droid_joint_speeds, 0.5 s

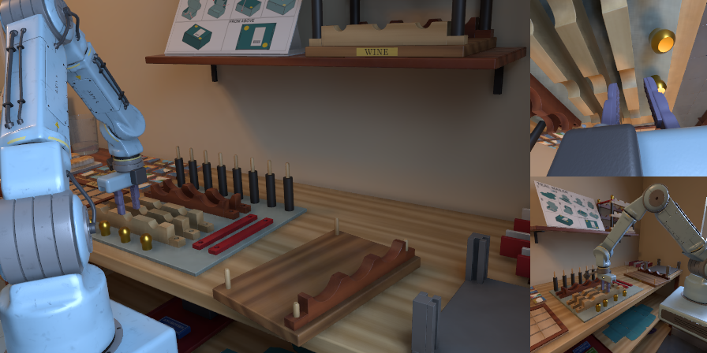R joints -55 41 -21 105 12 44 98, 451 325 72, 0 0 -100, -100 0 0, 32. Torso joints 585. Camera -258 -655 492, 74 60 -30, 61 -79 -6

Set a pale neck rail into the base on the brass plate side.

[0.03, 0.07, 0.04, 0.02, 0.07, -0.10, -0.01, 0.56, 0.000]
